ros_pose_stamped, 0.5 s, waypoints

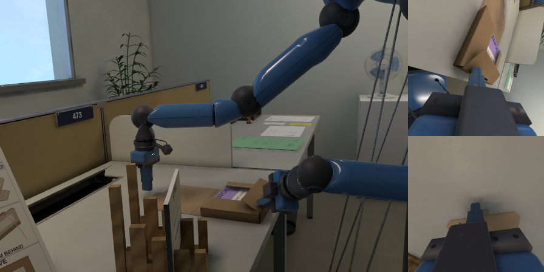R 680 -240 780, 2 -1 -100, -44 -90 0, 0. L 359 6 798, 34 -76 -56, -7 -61 79, 0. Base. Camera 563 948 1176, -6 -98 -20, -100 7 -4
right_pose: {position: {x: 0.6804, y: -0.2404, z: 0.7796}, orientation: {x: 0.974, y: -0.227, z: 0.010, w: 0.001}}
right_gripper: {position: 0.0000}
left_pose: {position: {x: 0.3589, y: 0.0057, z: 0.7977}, orientation: {x: 0.882, y: 0.043, z: 0.168, w: 0.437}}
left_gripper: {position: 0.0000}
base: {forward: 0.0000, left: 0.0000, turn_left: 0.000}

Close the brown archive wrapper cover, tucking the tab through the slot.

right_pose: {position: {x: 0.6743, y: -0.2420, z: 0.7596}, orientation: {x: 0.974, y: -0.227, z: 0.010, w: 0.001}}
left_pose: {position: {x: 0.3570, y: 0.0058, z: 0.7940}, orientation: {x: 0.885, y: 0.045, z: 0.164, w: 0.434}}
